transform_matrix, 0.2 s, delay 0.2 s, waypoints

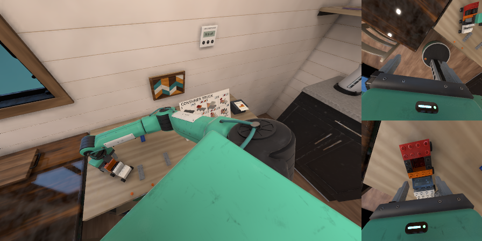R 593 31 104, 0 -1 -100, 39 -92 1, 72. L 391 375 500, 0 0 -100, 0 -100 0, 110. Base. Head -46 49. Camera 110 -53 796, 46 -48 -75, -72 -70 0
right matrix: 0.922 0.388 0.005 0.593 0.388 -0.921 -0.008 0.031 0.001 0.009 -1.000 0.104; gripper: 0.072
left matrix: 1.000 0.002 -0.002 0.391 0.002 -1.000 -0.001 0.375 -0.002 0.001 -1.000 0.500; gripper: 0.110
base: 0.000 0.000 0.000
head: -0.800 0.848

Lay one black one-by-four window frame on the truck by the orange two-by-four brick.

right matrix: 0.924 0.383 0.005 0.601 0.383 -0.924 -0.020 0.035 -0.003 0.020 -1.000 0.113; gripper: 0.073
left matrix: 1.000 0.002 -0.001 0.391 0.002 -1.000 0.000 0.374 -0.001 0.000 -1.000 0.500
